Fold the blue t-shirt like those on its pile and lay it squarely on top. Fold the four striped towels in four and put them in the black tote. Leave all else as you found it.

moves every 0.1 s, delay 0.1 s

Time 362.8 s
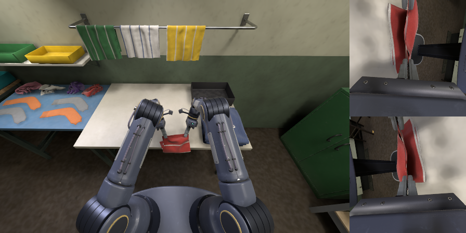C549 R517678362468583454501549587002e537577327 L485678359531583454500451413003e476578324 E500549

R500471499515500499500 L500472501515500501500
R500471501515500499500 L500471502514500500500
R500469503515499500500 L500469504514500500500
R500469503514499500500 L500469505514500500500e500472475
R500469504513500500500 L500469506514500500500e499475475
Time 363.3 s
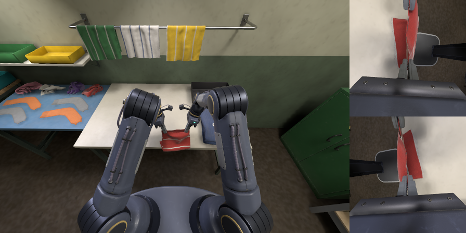C549 R517662363469593479500522597002e538557313 L484662361531593478500477403003e476560310 E500549

R500469504513500500500 L500469506514500500500e497477475
R500469504513500500500 L500469507513500500500e495479476
R500468504513500500500 L500468507513500500500e495481477
R500469505513500499500 L500469508513500500500e494483477
R500469507513500499500 L500469509513500500500e494485479
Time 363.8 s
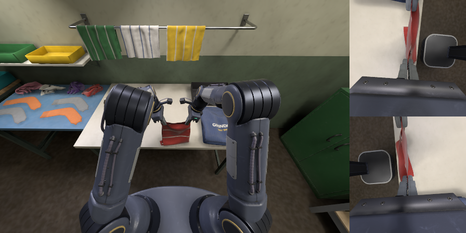C549 R517646366469595502500498600002e541545298 L485646365531595502500502400002e473548296 E500549

R499472507511500500500 L499473508511500500500e495488482
R500477506509500500500 L499477507509500500500
R500483504507500500500 L500483505507500500500
R500488503505500500500 L500488503505500500500
R500494501 L500493501
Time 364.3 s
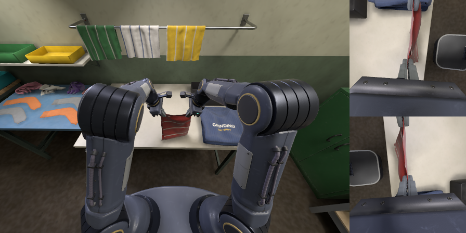C549 R517633370469593518500481598002e544540290 L484633370531593519500520402002e471543288 E500549

hold
hold
hold
hold
hold
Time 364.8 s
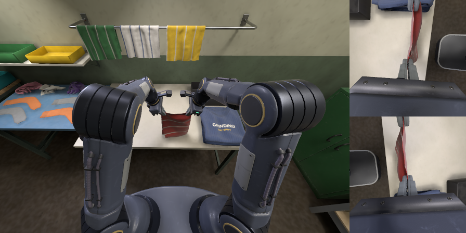C549 R517632370469593519500480598002e544540290 L484632370531593519500521402002e471543288 E500549

hold
R499499498
R499499498501500500500
R500499499
hold
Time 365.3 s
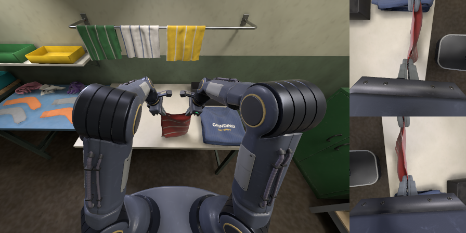C549 R517632370469593520500479598002e544540289 L484632370531593519500521402002e471543288 E500549

R500499499
hold
B493500500
B479500500
B464500500
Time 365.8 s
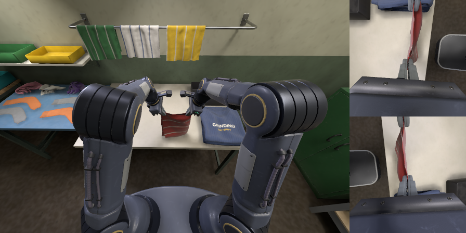C549 R517633369469593520500480598002e544540286 L484633369531593519500520402002e471542285 E500549

B452500500
B449500500
B451500500
B460500500
B475500500
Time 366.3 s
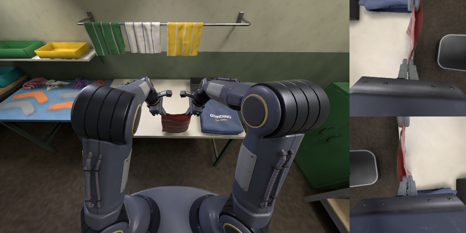C549 R517632370469593520500479598002e544540289 L484632370531593520500521402002e471543287 E500549

hold
hold
hold
hold
hold
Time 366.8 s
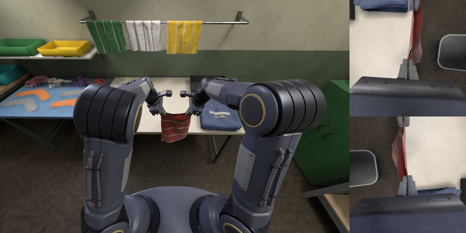C549 R517633370469593520500479598002e544540289 L484633370531593519500520402002e471543288 E500549

R500499498 L500499498
hold
hold
hold
hold
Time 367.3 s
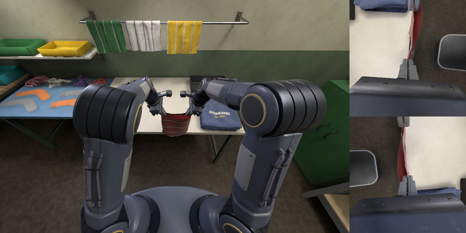C549 R517633370469593520500479598002e544540290 L484633370531593519500521402002e471543288 E500549

hold
hold
hold
hold
hold
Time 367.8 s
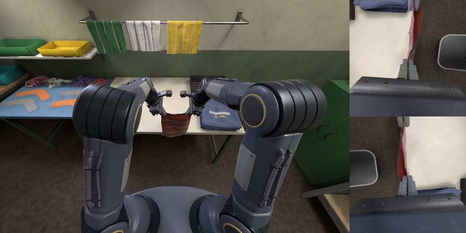C549 R517633370469593520500479598002e544540290 L484633370531593519500521402002e471543288 E500549

hold
R500504496 L500504495
R499510492501500500500 L499510492501500500500
R499517489502500500500 L499516490502500500500
R499521490502500500500 L499521490502500500500
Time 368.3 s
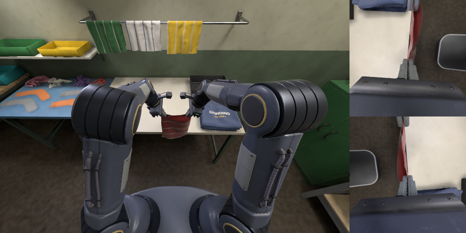C549 R517636368469593521500478598002e545540289 L484636368531593520500521402002e470542288 E500549

R500523494502500500500 L499524493502500500500
R500524500502500500500 L500524499502500500500
R500520509 L500520509502500500500e505510517
R500515518501500500500 L500515519e507514520
R500510523 L500510523501500500500e505515521
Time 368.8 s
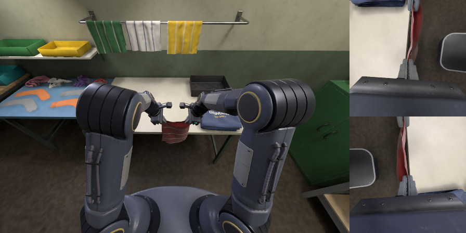C549 R517648369469592523500476597002e544544297 L484648369531592523500525403002e471546295 E500549

R500508524501501500500 L500508524e504515521
R500508524 L500507524e504515521
R501509524502500500500 L500509524502500500500
R500510523 L500510523
R500511522502500500500 L500511522502500500500
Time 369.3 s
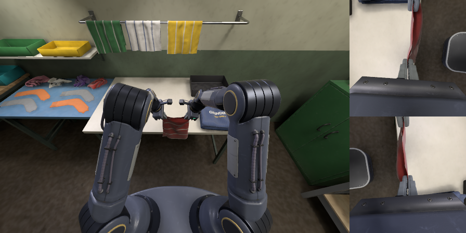C549 R517653383469592525501474597002e542552307 L484653383531592524499526403002e473554306 E500549

R500512522502500500500 L500512522502500500500
R500513522502500500500e495518518 L500513522502500500500
R500514522502500500500e494519518 L500514522502500500500
R500514521502500500500 L500514521503500500500
R500513521503500500500 L500514521
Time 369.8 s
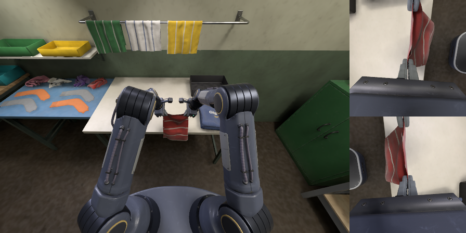C549 R517661395469591527500471596002e540562317 L484661395531591527499529404002e473564315 E500549

R500513521 L500513521502500500500e502522516
R500513522503500500500 L500512522503500500500e502523516
R500513523503500500500 L500513523504500500500
R500512523504500500500 L500513523504500499500
R500512522504501500500 L500512522503500499500
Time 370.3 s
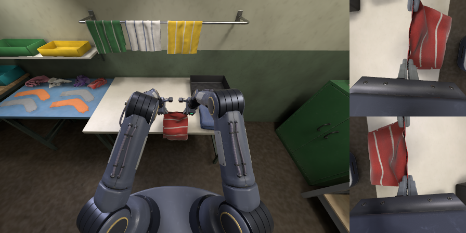C549 R517669408469590531500467594002e539573325 L485669408531590531499533406002e472576323 E500549

R500511519503501500500 L500510519503500500500
R501510516503500500500 L500509516503500500500
R500506512 L500507512503499500500
R500504508502500500500 L500504508
R500501503 L500501503501500500500
